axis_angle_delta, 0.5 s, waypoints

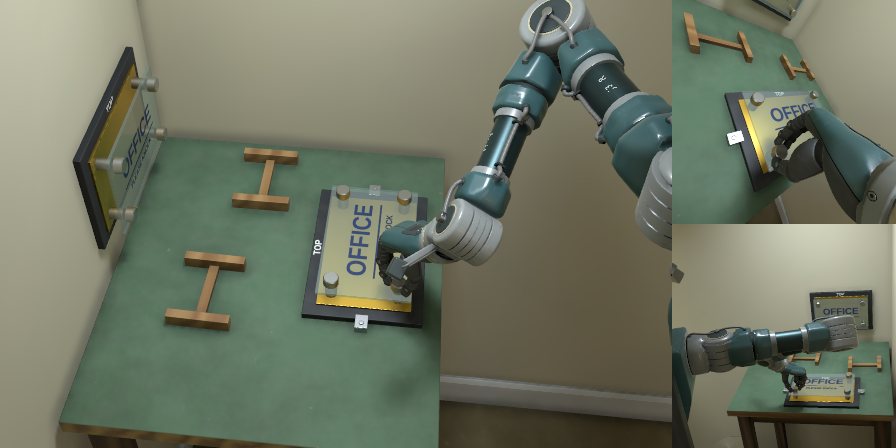R 322 -381 911, 1 1 -100, 39 -92 0, 17, tips 16 28 124, 24 59 126, 7 61 126, -10 43 56, -22 42 51. Base. Camera 597 399 1919, -15 -67 -73, -98 21 1

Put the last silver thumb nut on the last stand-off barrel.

position: -0.1 0.0 0.4; rotation: 0.00 0.02 -1.00 41.1; gripper: 0.2; thumb: 0.3 1.5 -0.4; index: -0.2 -0.9 -0.3; middle: -0.1 -0.8 -0.3; ring: 0.0 -0.1 0.0; little: 0.1 0.0 0.1
base: 0.0 0.0 0.0
